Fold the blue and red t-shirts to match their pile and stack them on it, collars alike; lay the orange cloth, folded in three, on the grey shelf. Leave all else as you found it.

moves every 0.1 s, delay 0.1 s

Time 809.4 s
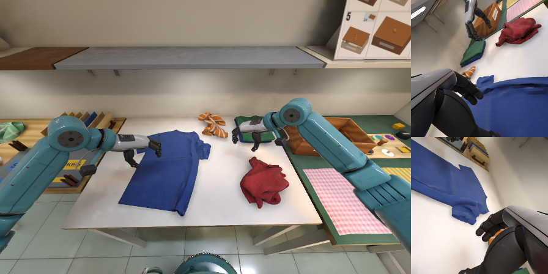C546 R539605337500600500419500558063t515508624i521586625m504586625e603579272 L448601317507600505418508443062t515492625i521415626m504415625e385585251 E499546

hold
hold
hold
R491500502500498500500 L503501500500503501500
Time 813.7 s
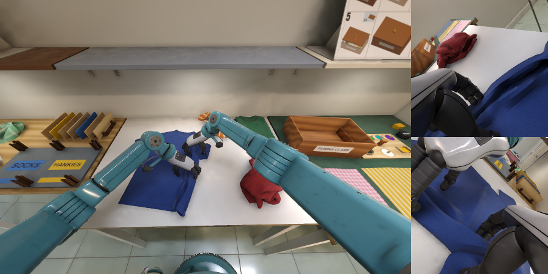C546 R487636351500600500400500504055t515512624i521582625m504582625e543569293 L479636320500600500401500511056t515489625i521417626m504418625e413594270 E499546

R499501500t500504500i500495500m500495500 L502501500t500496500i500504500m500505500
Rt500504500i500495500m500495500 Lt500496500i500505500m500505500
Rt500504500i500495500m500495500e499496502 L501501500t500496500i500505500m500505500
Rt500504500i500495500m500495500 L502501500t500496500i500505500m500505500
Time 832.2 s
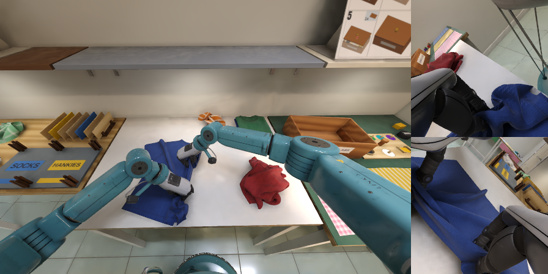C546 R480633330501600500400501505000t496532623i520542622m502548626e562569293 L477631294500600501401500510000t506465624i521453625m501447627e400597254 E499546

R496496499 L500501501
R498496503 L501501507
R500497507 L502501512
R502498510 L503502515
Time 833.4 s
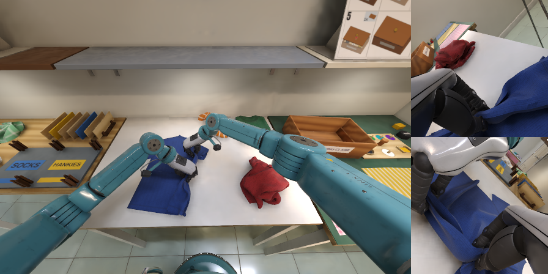C546 R485633345500600500400500504000t499536623i520540621m505550627e553568295 L481632315500600499401500511000t506465624i521453625m501447627e411594268 E499546

hold
hold
hold
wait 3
R499500498 L499500496
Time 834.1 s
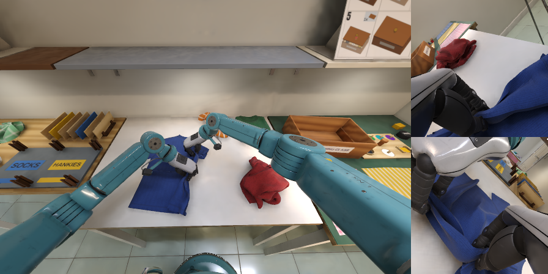C546 R485633345500600500400500504000t499536623i520540621m505550627e554568295 L481633315500600500401500511000t506465624i521453625m501447627e411594268 E499546

R498500494 L499500491
R497500490 L499500486
R496500488 L499500482
R495500486 L499500480
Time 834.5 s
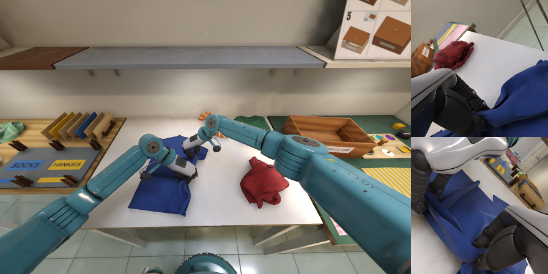C546 R483633341500600500400500504000t499536623i520540622m505550627e556569295 L480633310500600500401500511000t506465624i521453625m501447627e409595265 E499546

R495500486e509498501 L498500481
R496500487 L498500481
R496499487 L498500481
R496499488 L499500483
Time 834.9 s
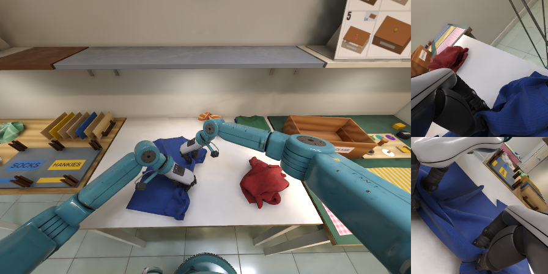C546 R482633335500600500400500504000t498536623i520540622m505550627e560568295 L479632302500600500401500510000t506465624i521453625m501447627e405596260 E499546

R496499491 L499500487m504515492
hold
R497499496 Li497520490
hold
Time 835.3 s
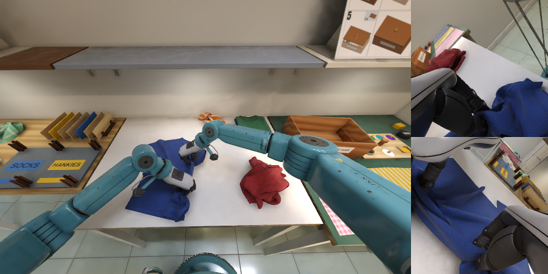C546 R481633334500600500400500505000t498536623i520541622m505550627e561568294 L479632300500600500401500510000t506464624i521453624m506446627e404597258 E499546

hold
R497498495 L500501494
R496498494 L500501492
R496498493 L499500491
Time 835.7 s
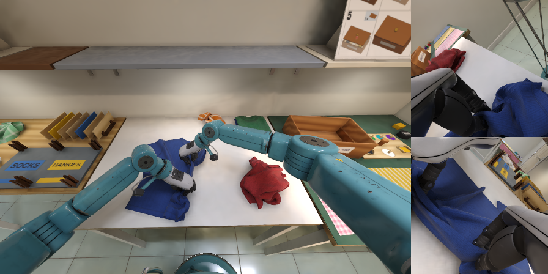C546 R481633333500600500400500505000t498536623i520541622m505550627e561568294 L479632299500600500401500510000t506465624i521454624m506447627e403597258 E499546

R496498493 L499500491
L499501492
hold
hold
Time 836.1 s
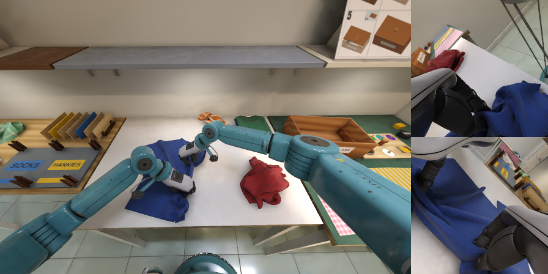C546 R481633333500600500400500505000t498536623i520541622m505550627e562568294 L479632298500600501401500510000t506465624i521454624m506447627e403597257 E499546

R496498494 L499500492
R495498492 L499500490
R495498491 L499500490
R495497491 L499501490
L499501491
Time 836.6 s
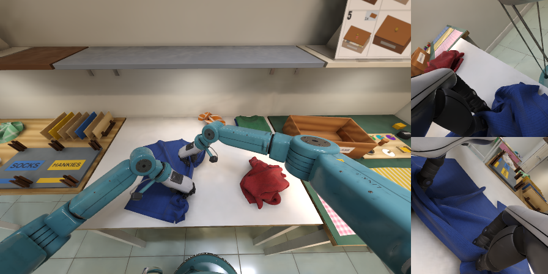C546 R481633332501600500400501505000t497536623i520542622m505550627e562568294 L479632297500600501401500510000t506465624i521454624m506447627e402597256 E499546

hold
hold
R494497492 L499500491
R494497490 L499500489
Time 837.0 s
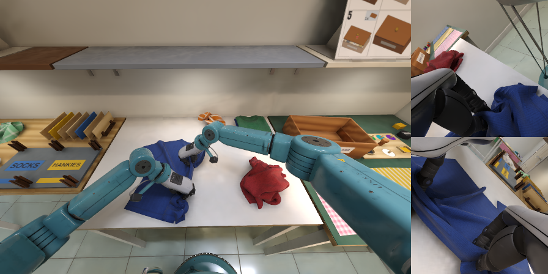C546 R481633331501600500400501505000t497536623i520542622m505550627e563568294 L479632296500600501400500510000t506465624i521454624m506447627e402597255 E499546

R494497489 L499500488
R493497489 L499501488
L499501489i497518490
hold
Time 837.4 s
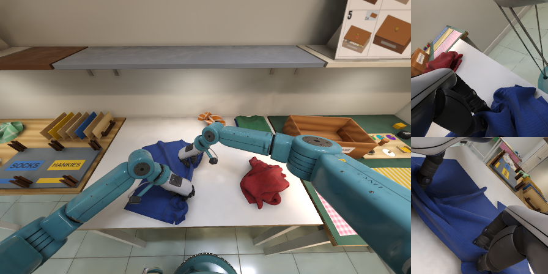C546 R481633330501600501400501505000t496535623i520542622m505549626e563568294 L478632294500600501400500510000t505464624i521454624m506447627e401597254 E499546

hold
R493497490 L499500490
R494498489 L499501488
R495497490 L499501487
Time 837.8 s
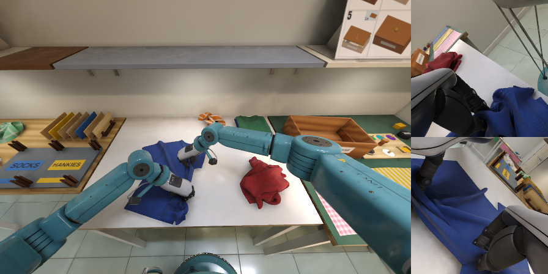C546 R480633329501600501400501505000t497536623i520541622m505549626e563568294 L478632294500600501400500510000t505464624i521453624m506447627e401597254 E499546

R495497490 L499501487
R494497490
hold
hold
